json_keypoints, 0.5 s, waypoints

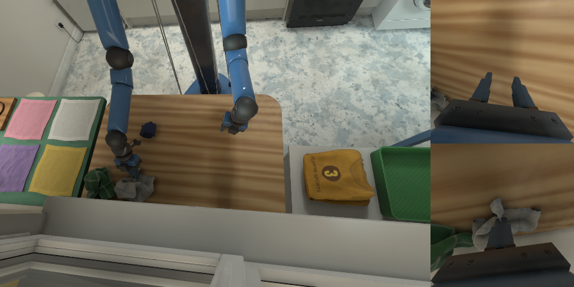R 704 -212 174, 50 0 -87, 0 100 0, 2. L 488 215 239, -5 -31 -95, 13 94 -31, 44. Base. Camera 812 276 1028, -31 -14 -94, -8 99 -12
{"right": {"points": [644.1, -211.8, 277.5, 704.3, -223.0, 173.7, 704.2, -200.6, 173.7]}, "left": {"points": [493.1, 252.7, 353.3, 491.8, 245.7, 229.2, 483.6, 185.2, 249.4]}, "base": [0.0, 0.0, 0.000]}

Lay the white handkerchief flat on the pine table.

{"right": {"points": [640.7, -211.6, 297.0, 700.6, -222.9, 193.0, 700.6, -200.3, 193.0]}, "left": {"points": [487.0, 248.9, 358.8, 490.2, 243.8, 234.7, 480.1, 183.2, 253.5]}, "base": [-0.3, -0.2, 0.000]}
